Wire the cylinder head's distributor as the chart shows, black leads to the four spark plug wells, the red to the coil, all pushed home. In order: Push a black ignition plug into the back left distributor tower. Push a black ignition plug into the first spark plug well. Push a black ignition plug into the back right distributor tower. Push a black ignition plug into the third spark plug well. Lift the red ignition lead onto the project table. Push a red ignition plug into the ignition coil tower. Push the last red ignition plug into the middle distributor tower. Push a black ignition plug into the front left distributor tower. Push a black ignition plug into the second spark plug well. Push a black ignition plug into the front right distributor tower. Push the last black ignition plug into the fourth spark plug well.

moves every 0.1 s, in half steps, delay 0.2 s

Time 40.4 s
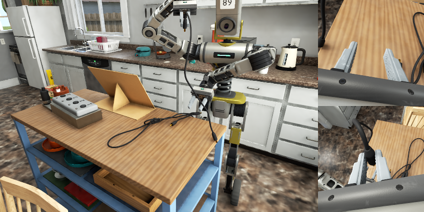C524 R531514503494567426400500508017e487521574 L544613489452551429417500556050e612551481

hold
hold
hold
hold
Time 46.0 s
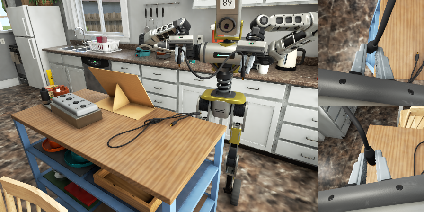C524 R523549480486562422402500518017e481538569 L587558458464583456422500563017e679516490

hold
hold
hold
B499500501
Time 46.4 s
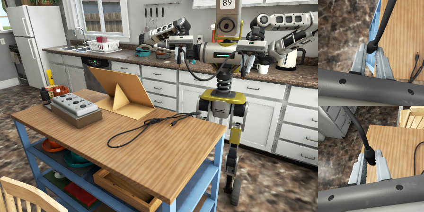C524 R523549480486562422402500518017e481538569 L588558458465583456422500563017e679516490

B495500505
B487500513
B478499522
L502498504498500502500 B468499531
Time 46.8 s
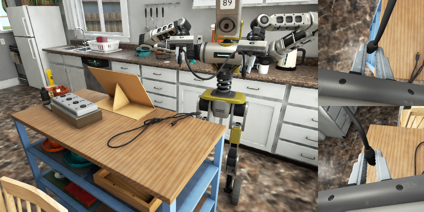C524 R525549480487562422402501517017e481538569 L589558459465583456421500562017e679516491

R502498504 L502498504 B460499540
B453498547
R504498502 B446497554
L500498502 B440497560
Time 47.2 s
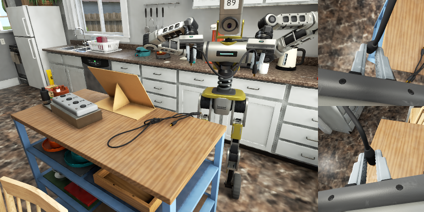C524 R540549486495562421400501507017e487538570 L607558472470583453416500554017e692516510

B436497564
L502498502 B433496567
B431495570
B430495571
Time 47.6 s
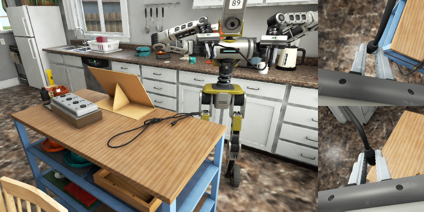C524 R567549501509562422401500489017e499538573 L635558499478582448407500538017e711516549

B430495570
R500500500 B432496568
B435496565
B440496561
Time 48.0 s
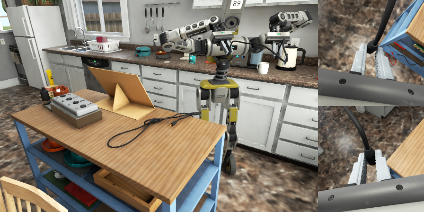C524 R594549524525562425405500469017e512538580 L661558535490582444402500517017e724516601

B445497556
B451498550
B458499542
R498500498 B466499534
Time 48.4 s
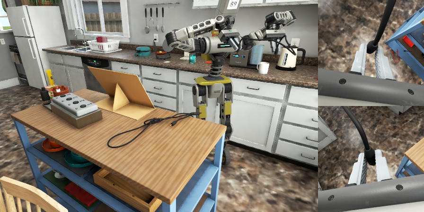C524 R612549546538562431412500452017e522538587 L676558570500582443400500500017e727516647

B475499526
B484499517
R500502496 L497500494 B493500507
B499501498
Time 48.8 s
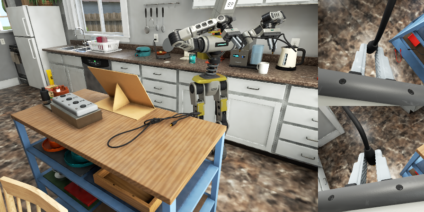C524 R620549560544561435417500444017e527538593 L681558590505582443400500490017e724516674

L500502496 B501501492
B500500487
L500500502500500500500 B499500481
B499500475
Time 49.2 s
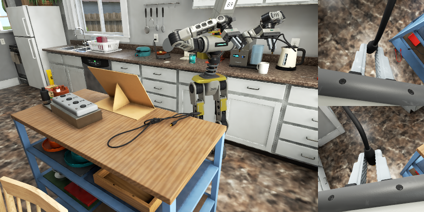C524 R619549560544562435417500445017e527538594 L680558589505583444400500491017e724516676

R498500500 L498500500 B500500469
B500500464
R498500500 B500500459
L498498500 B500500454
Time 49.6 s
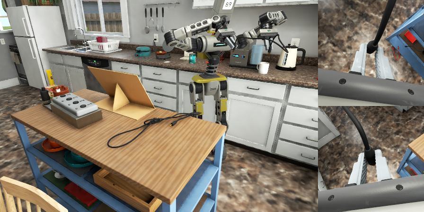C524 R608549560538562431412500452017e520538600 L672558584500583444400500499017e722516668

B500500449
B500500444
R498500500 B500500439
B500500435
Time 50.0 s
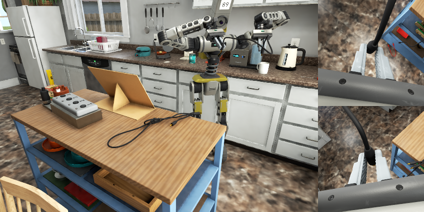C524 R590549561528562426406500465017e509538613 L656558576492583444401500513017e719516652

B500500432
B500500429
L498500500 B500500425
B500500422
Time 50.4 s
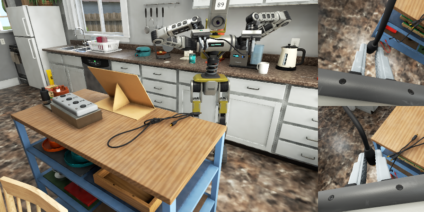C524 R565549568513562422401501484017e496538634 L633558569482583447405500532017e710516632

B500500420
B500500418
B500500416
R498500500500502502500 B500500414
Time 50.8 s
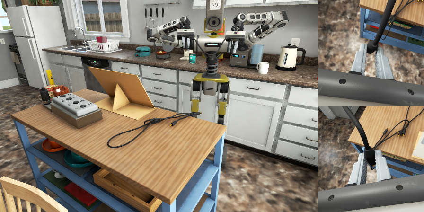C524 R538549581495562421400501507017e487538661 L605558566470583453415500553017e694516610

B500500413
R500498500500500500500 B500500413
B500500413
B500500414
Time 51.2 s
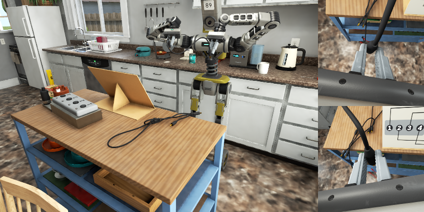C524 R513549603474562426406500533017e484538693 L574558571459583462432500573017e672516591

B500500414
B500500415
B500500416
B500500418
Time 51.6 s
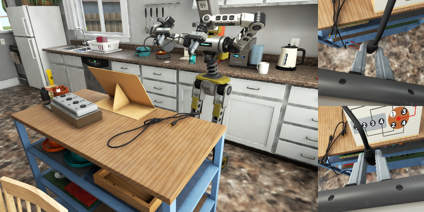C524 R495549630456562435417500556017e490538725 L545558584450583474453500588017e645516578

R502500500 B500500420
B500500423
B500500426
B500500429
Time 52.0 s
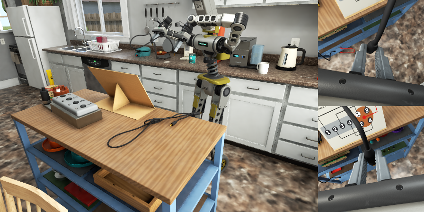C524 R484549659442562447433500574017e503538753 L522558603445583487476500597017e617516573

B500500433
B500500437
B500500441
L500500498 B500500445
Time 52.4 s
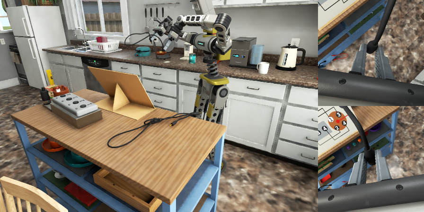C524 R481549686432562461450500587017e519538774 L506558623444583498496500600017e592516574

B500500450
R500500498 B500500455
B500500460
B500500465
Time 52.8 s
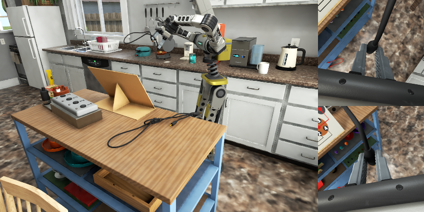C524 R483549706426562472464500593017e535538788 L497558640444583507512500599017e574516578

L502500498 B500500471
B500500477
B500500482
R500500498 L500498498 B500500488
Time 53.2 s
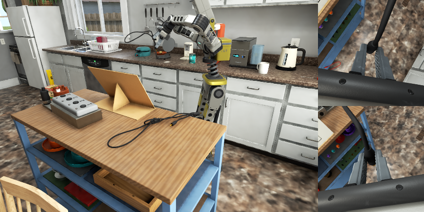C524 R485549719424562479474500597017e546538795 L493558651445583513522500598017e562516582

B500500494
B503500500
B509500507
B518500514
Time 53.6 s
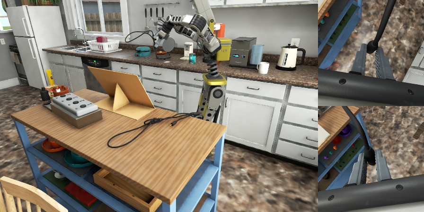C524 R486549722423562482477500597017e550538797 L492558654445583514525500597017e558516584

B528500522
R496502498 B537501528
L498502498 B544502534
R498500496500498500500 B551502539
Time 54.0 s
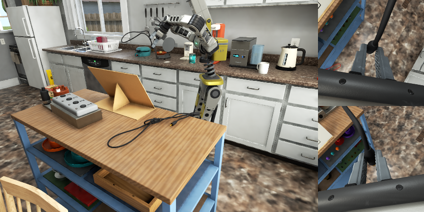C524 R476549716424562478472500596017e538538795 L485558649445582512520500598017e556516582

B557502544
B562502548
B566503551
B568504553
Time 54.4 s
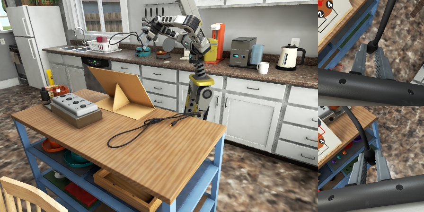C524 R451549698428562468460500592017e505538785 L468558632444582505508500600017e547516575

B570504555
R500500498 B570504555
B569503554
B567503552
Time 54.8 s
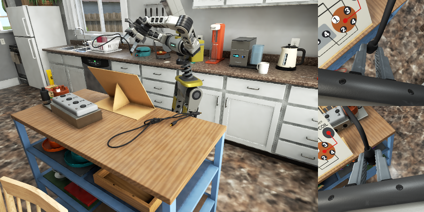C524 R421549670434562457446500584017e462538765 L449558608444583496492500600017e536516565

B564503549
B559503546
B553502542
B546501536
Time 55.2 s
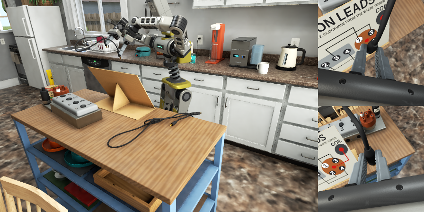C524 R398549639441562448434500575017e423538739 L435558583445583487477500597017e527516553

B539501530
B531501524
R502498502 B522501518
R502498504 L500498502 B513500511
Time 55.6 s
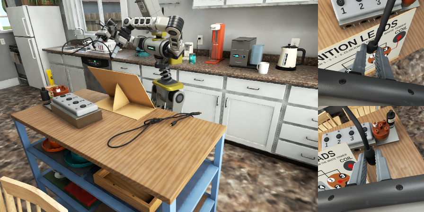C524 R385549617447562442426500567017e398538717 L428558564447583482467500594017e522516544

hold
hold
L502500502
R500500500
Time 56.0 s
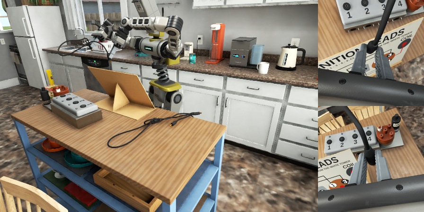C524 R382549611449562440424500565017e390538709 L426558560447583480465500594017e521516541

hold
hold
hold
R492506495 L493504491500498500500
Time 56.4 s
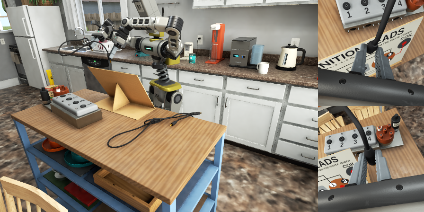C524 R382549612449562440424500565017e391538710 L426558560447583480465500594017e521516541

R481514486498500502500 L486508477
R465526473496500502500 L472514460502496496500
R454534462496500504500 L463518443504492496500
R440544453494500505500 L451526428504490496500
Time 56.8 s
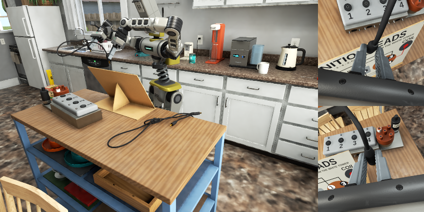C524 R379551610448561440424500565017e390539709 L424559557448583480464500593017e520516540

R431550448495500507500 L447528418501488494500
R427552446493502507500 L444530415501488494500
R427552446493502507500e491526465 L444528415501488494500e442516505
R429552446493500507500 L444530415504490496500e438520507
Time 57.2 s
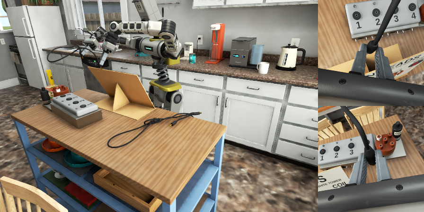C524 R366561599446557438425500566017e388545704 L414565541454586478456500590017e512520539

R429552446493500507500 L445532419504490496500
R429552444492500505500 L447540428502490496500
R429552444494500505500 L453548442500492496500
R431552448495502507500 L458560456500494498500
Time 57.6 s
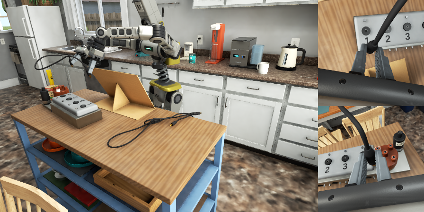C524 R351572587443552436425500566017e386551696 L402572523460589477450499586017e498525540

R435552450493502507500 L461568467
R444554455495500507500e505526445 L464576475500498500500
R455556464494500505500 L466576479500498500500
R467550473 L470570483500498500500
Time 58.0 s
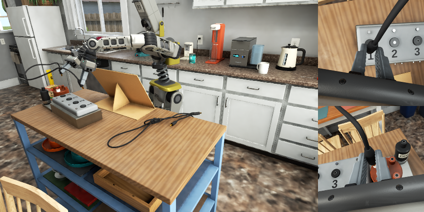C524 R337584576441547434425500566017e386559684 L394586514462590476447500585017e486534542

R480544480 L477558486
R489530487498500502500 L483542489
R493520493 L489526491
R496508498 L494512497
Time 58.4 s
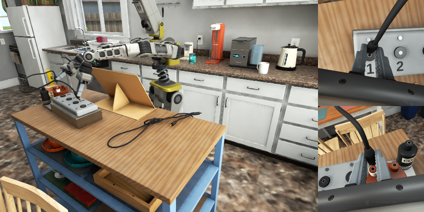C524 R330594570441545433425500566017e388564675 L388600510463590476446500584017e477545545

hold
hold
hold
R500500500
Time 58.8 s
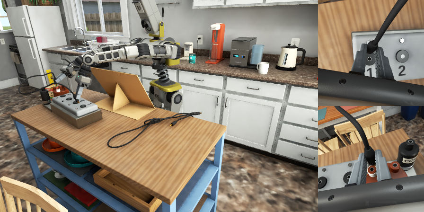C524 R330596570440544433425500566017e389566674 L387602509463590476446500584017e475548547

hold
hold
L500500500e497486506
Le493478511
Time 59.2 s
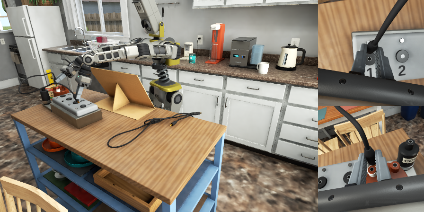C524 R330596570440544433425500566017e389566674 L387602509463590476446500584017e475548547

hold
Le493482511
Le489480513
Le489482513
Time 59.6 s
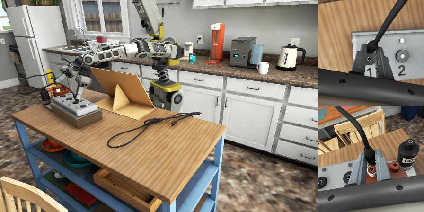C524 R330596570440544433425500566017e389566674 L387602509463590476446500584017e474545548

hold
hold
hold
L500500500500502502500
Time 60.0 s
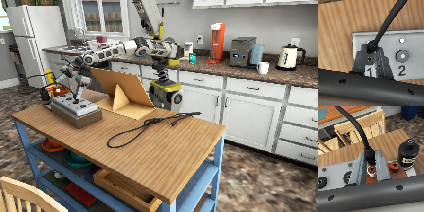C524 R330596570440544433425500566017e389566674 L387602509463590476446500584017e473542551

L500500502498506504500
L500500502497512508500
L500500504495518512500e537496469
L500500504495524516500
L501502506494526521500e550508457
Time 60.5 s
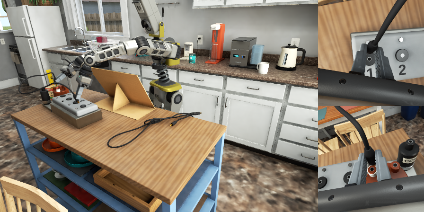C524 R330596570440544433425500566017e389566674 L387603510459588477449500586017e475541549

L501500506494528521500
L501498508494528521500
L501498506494524519500
L501498506495520514500
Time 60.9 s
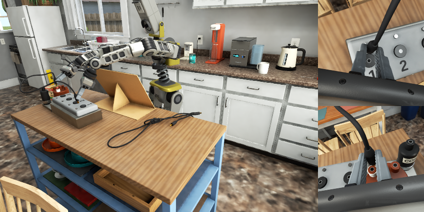C524 R330596570440544433425500566017e389566674 L387603511444581482467498594017e485542541

L500500504497516510500
L500500502499510508500
L500500502498504504500
hold
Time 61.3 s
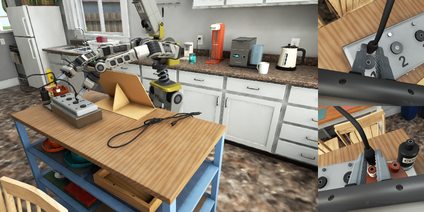C524 R330596570440544433425500566017e389566674 L387602512433574488482499598017e491545536

hold
hold
hold
hold
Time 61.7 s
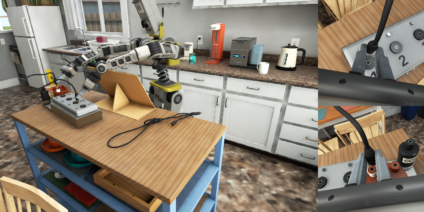C524 R330596570440544433425500566017e389566674 L387602512432572489484500599017e492545536

hold
R505508493 L508506505
R511516489 L519514510
L525516510
R504504498 L523516510
R500506500 L513514507
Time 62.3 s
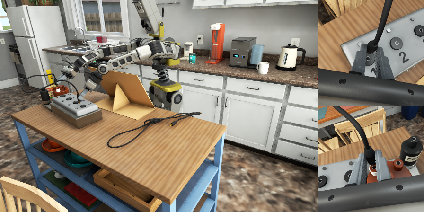C524 R331598568440544433425500566017e389568673 L390605514432572489483500599017e495544535

R500512500 L504512504
R498514500 L500514500
R500516500 L500518500
R500518500 L500520500
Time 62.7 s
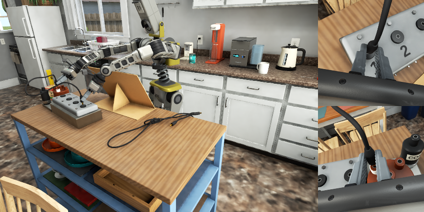C524 R331600568440544433425500566017e389568672 L392607515432572489483500599017e496544534

R500520500 L500522500
R500526500502500498500 L502526500502500496500
R498534500504502496500 L504532500503502494500
R496536500506502495500 L506536499503502492500
